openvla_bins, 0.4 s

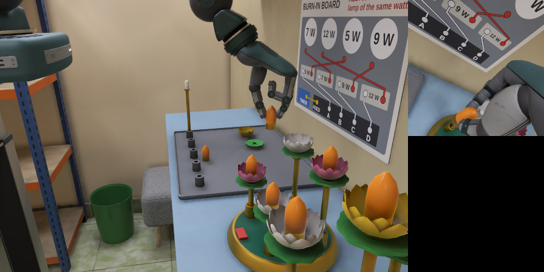R 134 -47 607, 4 93 36, 98 4 -21, 7, tips 16 30 124, 17 59 125, 6 45 63. Base. Camera 1193, -3 -93 -36

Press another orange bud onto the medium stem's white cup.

157 139 95 128 139 132 0 128 128 128 128 128 128 128 128 128 128 128 128
